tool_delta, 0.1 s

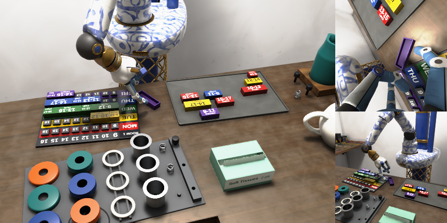R -74 633 853, 52 77 37, -69 63 -36, 88, tips 0 27 97, 56 32 147, -56 32 147. Base. Camera 706, 1 66 75, 100 -1 0

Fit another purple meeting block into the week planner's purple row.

R514486511507481480501t500500500i500500500m500500500 B500500500
